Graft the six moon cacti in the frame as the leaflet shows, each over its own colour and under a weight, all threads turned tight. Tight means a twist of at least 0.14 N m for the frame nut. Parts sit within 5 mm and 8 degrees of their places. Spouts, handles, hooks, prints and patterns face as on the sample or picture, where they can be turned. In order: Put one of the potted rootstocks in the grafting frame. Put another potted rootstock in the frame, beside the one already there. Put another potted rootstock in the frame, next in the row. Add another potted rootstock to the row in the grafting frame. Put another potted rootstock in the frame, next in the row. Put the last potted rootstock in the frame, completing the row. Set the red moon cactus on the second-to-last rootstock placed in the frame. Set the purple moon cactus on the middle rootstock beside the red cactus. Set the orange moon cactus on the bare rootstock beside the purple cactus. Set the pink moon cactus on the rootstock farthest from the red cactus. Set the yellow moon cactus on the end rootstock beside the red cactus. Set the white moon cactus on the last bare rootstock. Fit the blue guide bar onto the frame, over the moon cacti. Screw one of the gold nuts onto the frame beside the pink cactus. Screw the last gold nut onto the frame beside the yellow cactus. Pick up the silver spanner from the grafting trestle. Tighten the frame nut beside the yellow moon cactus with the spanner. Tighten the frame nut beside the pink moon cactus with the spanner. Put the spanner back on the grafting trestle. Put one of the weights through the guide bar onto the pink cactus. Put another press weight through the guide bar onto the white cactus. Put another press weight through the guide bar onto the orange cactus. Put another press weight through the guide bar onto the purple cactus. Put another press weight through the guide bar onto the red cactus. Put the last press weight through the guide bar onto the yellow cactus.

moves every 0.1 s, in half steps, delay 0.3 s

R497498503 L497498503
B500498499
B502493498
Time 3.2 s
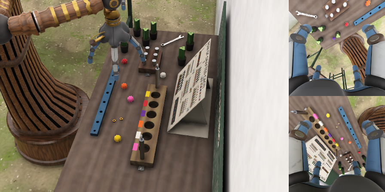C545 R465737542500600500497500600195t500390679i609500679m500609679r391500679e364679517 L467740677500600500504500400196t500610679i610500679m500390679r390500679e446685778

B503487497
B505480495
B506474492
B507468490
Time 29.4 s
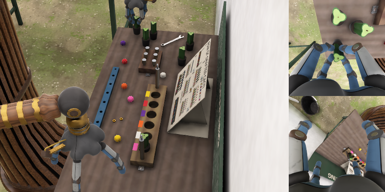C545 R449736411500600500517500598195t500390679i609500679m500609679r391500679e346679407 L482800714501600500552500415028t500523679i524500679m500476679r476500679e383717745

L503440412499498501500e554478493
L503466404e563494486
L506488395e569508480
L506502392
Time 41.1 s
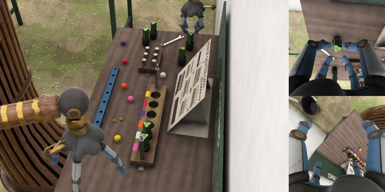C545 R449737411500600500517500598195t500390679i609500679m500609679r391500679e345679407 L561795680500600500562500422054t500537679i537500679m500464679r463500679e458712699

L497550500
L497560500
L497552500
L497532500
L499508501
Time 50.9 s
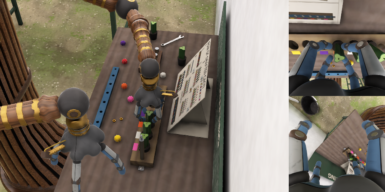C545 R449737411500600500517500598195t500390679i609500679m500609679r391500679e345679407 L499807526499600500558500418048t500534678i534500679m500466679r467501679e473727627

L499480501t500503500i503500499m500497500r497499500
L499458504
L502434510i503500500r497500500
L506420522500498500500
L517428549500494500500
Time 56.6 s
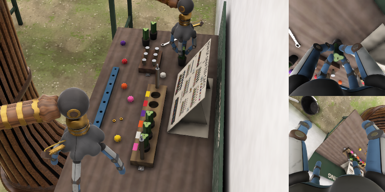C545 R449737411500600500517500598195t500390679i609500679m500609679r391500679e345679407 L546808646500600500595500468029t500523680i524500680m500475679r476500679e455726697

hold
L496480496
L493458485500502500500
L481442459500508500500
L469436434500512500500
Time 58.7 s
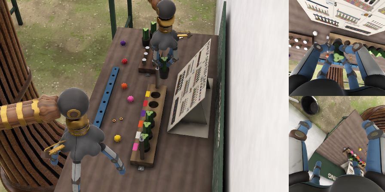C545 R449737411500600500517500598195t500390679i609500679m500609679r391500679e345679407 L516772576500600501574501432028t500524679i524500679m500476679r477500679e473711670

L458554416499516499500e505528422
L461552422499514499500
L472544443497510500500
L482532464497506500500
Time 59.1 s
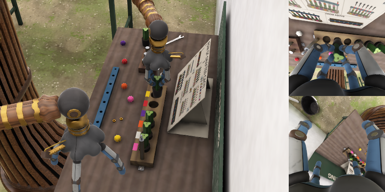C545 R449737411500600500517500598195t500390679i609500679m500609679r391500679e345679407 L508784556499600501565501424028t500524679i524500679m500477679r477500679e475717655

L491516486499504499500
hold
hold
hold
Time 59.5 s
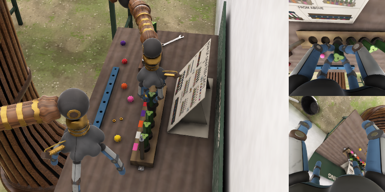C545 R449737411500600500517500598195t500390679i609500679m500609679r391500679e345679407 L502794542499600500558501419028t500524679i524500679m500477679r477500679e475722643

L499514504
L500534506
L497542506
L499540504
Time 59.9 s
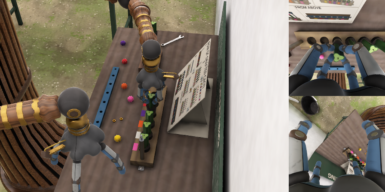C545 R449737411500600500517500598195t500390679i609500679m500609679r391500679e345679407 L501795542500600500557500418028t500524679i524500679m500477679r477500679e475722643

L500530503
L497520503
L497510503
L497502503
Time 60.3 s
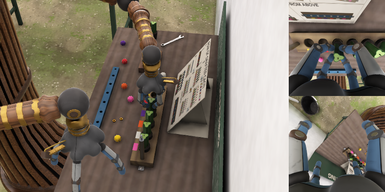C545 R449737411500600500517500598195t500390679i609500679m500609679r391500679e345679407 L502804542500600500557500418028t500524679i524500679m500477679r477500679e474726643

hold
hold
Lt500496498i494500497m499505497r506500497
Lt500499499i498500499m500502499r502500499
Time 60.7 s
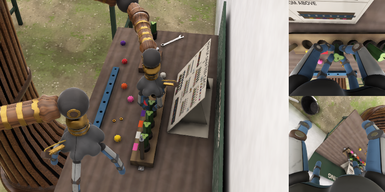C545 R449737411500600500517500598195t500390679i609500679m500609679r391500679e345679407 L501806542500600500557500418028t500524679i524500679m500477679r477500679e473727643

Lt500501500i501500500m500499500r499500500
Lt500501500i501500500m500499500r499500500
Lt500502500i502500500m500498500r498500500
Lt500503500i502500500m500497500r498500500
Lt500506500i506500500m500494500r494500500
Lt500507500i508500500m500492500r492500500
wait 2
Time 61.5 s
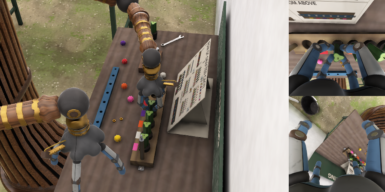C545 R449737411500600500517500598195t500390679i609500679m500609679r391500679e345679407 L501807542500600500557500418035t500527679i526500680m500473679r474500679e473727643

hold
Li500500499
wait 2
L499480501t500503500i504500500m500497500r497500500
L499456507
L498430523i503500500
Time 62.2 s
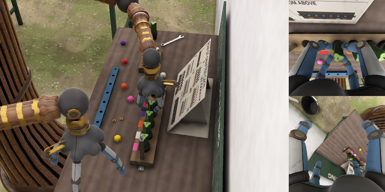C545 R449737411500600500517500598195t500390679i609500679m500609679r391500679e345679407 L501807542500600500557500418048t500534679i533500679m500466679r466500679e473727643

L495416540e508470532
L497422567
L495438589
L497446602500502503500
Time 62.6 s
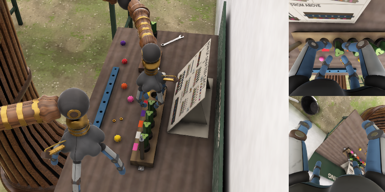C545 R449737411500600500517500598195t500390679i609500679m500609679r391500679e345679407 L501798544500600500557500418053t500536679i537500679m500464679r464500679e474723645

L494452605
L494456605501502501500e479486583
L494460605e474488583
L496476609e467492587
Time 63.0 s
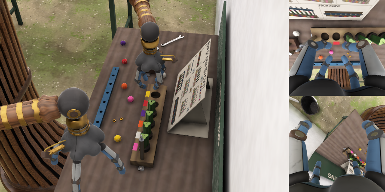C545 R449737411500600500517500598195t500390679i609500679m500609679r391500679e345679407 L501783561500600499557499418054t500537679i537500679m500463679r463500679e473718663

L496494612e460502586
L494508613501502501500
L494514613
L493518612501502501500
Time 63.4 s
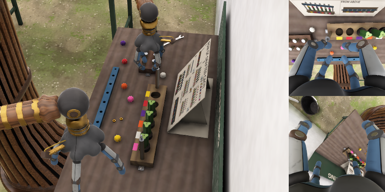C545 R449737411500600500517500598195t500390679i609500679m500609679r391500679e345679407 L500776584500600499556499417054t500537679i537500679m500463679r463500679e467715683

L494518610
L494518610e438508571
L494518610e435512565
L494518610500502500500
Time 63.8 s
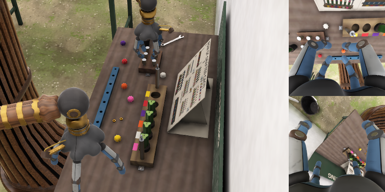C545 R449737411500600500517500598195t500390679i609500679m500609679r391500679e345679407 L499778608500600500555500416054t500537679i537500679m500463679r463500679e455716703

L496516612
L496516612
L494518610501502501500
L493518609e435500543
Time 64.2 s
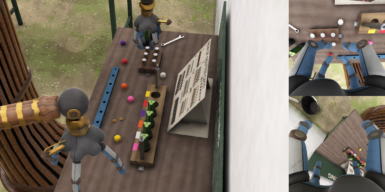C545 R449737411500600500517500598195t500390679i609500679m500609679r391500679e345679407 L498783632500600499554500416054t500537679i537500679m500463679r463500679e439718719

L493518609e436500538
L496518609501502499500e437500534
L496518609e441498530
L494518608e445498525
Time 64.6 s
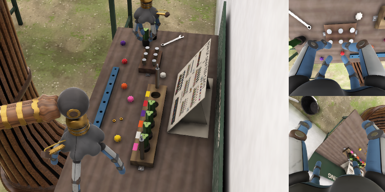C545 R449737411500600500517500598195t500390679i609500679m500609679r391500679e345679407 L497787656499600500553500415054t500537679i537500679m500463679r463500679e423717731

L494520602
L495520578
R499498501 L497518552
L498510526
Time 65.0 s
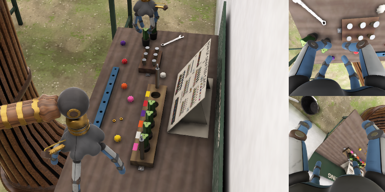C545 R449737411500600500517500598195t500390679i609500679m500609679r391500679e345679407 L496792683500600500552500415054t500537679i537500679m500463679r463500679e406717739

hold
hold
L499498499500502500500
hold
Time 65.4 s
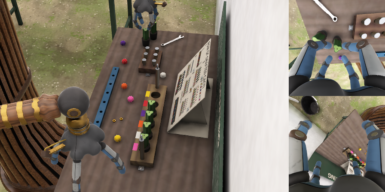C545 R449736411500600500517500598195t500390679i609500679m500609679r391500679e346679407 L496795693500600500552500415054t500537679i537500679m500463679r463500679e403717740

hold
hold
hold
hold
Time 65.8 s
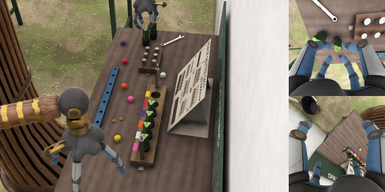C545 R449736411500600500517500598195t500390679i609500679m500609679r391500679e346679407 L496795692500600500552500414054t500537679i537500679m500463679r463500679e403717740

L499500499
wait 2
L497498500
hold
L497512500
L497538500
L497556500
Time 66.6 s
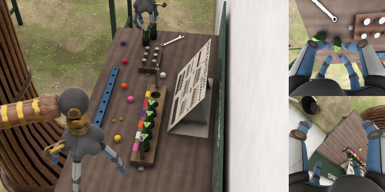C545 R449736411500600500517500598195t500390679i609500679m500609679r391500679e346679407 L496795692500600500552500414054t500537679i537500679m500463679r463500679e403717740

L499558501e503534489
L499542501e501528490
L497518500
hold
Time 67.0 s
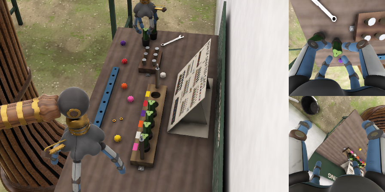C545 R449736411500600500517500598195t500390679i609500679m500609679r391500679e346679407 L495804692499600500552500414054t500537679i537500679m500463679r463500679e403720739

hold
Lt500495500i496500500m500505500r506500499
hold
Lt500495500i496500500m500506500r506500500
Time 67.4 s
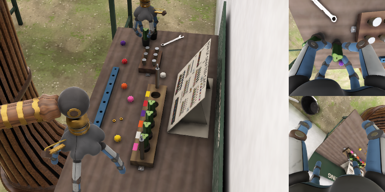C545 R449736411500600500517500598195t500390679i609500679m500609679r391500679e346679407 L495808692500600500552500414054t500537679i537500679m500463679r463500679e403724738

Lt500495500i495500500m500506500r505500500
Lt500495500m500506500r505500500
Lt500495500i495500500m500506500r505500500
Lt500495500i495500500m500506500r505500500
